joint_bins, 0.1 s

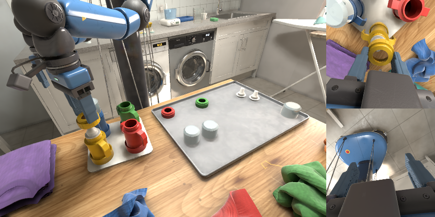R joints 9 -21 133 0 -112 -9, 289 -251 145, 0 0 -100, 0 -100 0, 94. L joints -26 36 68 0 -104 165, 585 -28 184, 0 1 -100, 65 76 0, 47. Torso joints 772. Base. Camera 928 167 423, -81 1 -58, 7 100 -7

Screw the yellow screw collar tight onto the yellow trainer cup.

128 128 128 128 128 128 255 127 129 127 128 128 129 103 128 128 128 128
